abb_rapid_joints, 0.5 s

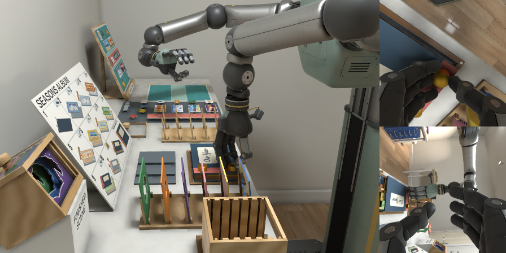R joints 89 33 -106 63 -58 96 17, 531 -92 230, -55 84 -1, -1 0 100, 20, tips 0 -20 145, 23 18 146, 0 18 147, -23 18 147. L joints 108 55 -118 124 -74 1 94, 430 272 49, 0 0 -100, -47 88 0, 19, tips 0 17 144, 23 -12 145, 0 -20 147, -23 -13 145. Torso joints 725. Base. Camera 629 1123 471, -9 -93 -35, -100 9 1
T_ROB_R: MoveAbsJ [89.4,33.0,-105.6,63.4,-57.9,96.5,16.7], vmax, fine, tool0;
T_ROB_R: g_MoveTo 19.6;
T_ROB_R: Set_thumb [0.0,-19.7,145.0];
T_ROB_R: Set_index [23.0,17.8,146.3];
T_ROB_R: Set_middle [0.0,17.6,146.6];
T_ROB_R: Set_ring [-23.0,17.8,146.6];
T_ROB_L: MoveAbsJ [107.8,54.9,-117.5,123.6,-73.8,1.4,94.5], vmax, fine, tool0;
T_ROB_L: g_MoveTo 19.4;
T_ROB_L: Set_thumb [0.0,16.7,143.6];
T_ROB_L: Set_index [23.0,-12.0,144.8];
T_ROB_L: Set_middle [0.0,-20.3,146.9];
T_ROB_L: Set_ring [-23.0,-12.9,145.2];
Set_torso [724.8];
Set_base [0.0,0.0,0.0];

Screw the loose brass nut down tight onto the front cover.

T_ROB_R: g_MoveTo 19.8;
T_ROB_R: Set_thumb [0.0,-20.1,144.9];
T_ROB_R: Set_index [23.0,18.4,146.1];
T_ROB_R: Set_middle [0.0,17.7,146.5];
T_ROB_R: Set_ring [-23.0,17.6,146.8];
T_ROB_L: MoveAbsJ [110.6,53.6,-121.3,123.3,-71.5,2.3,26.4], vmax, fine, tool0;
T_ROB_L: g_MoveTo 4.2;
T_ROB_L: Set_thumb [0.0,10.8,141.6];
T_ROB_L: Set_index [23.0,-11.5,144.6];
T_ROB_L: Set_middle [0.0,-11.4,145.0];
T_ROB_L: Set_ring [-23.0,-12.7,144.4];
Set_torso [723.9];
Set_base [0.0,-0.1,0.0];
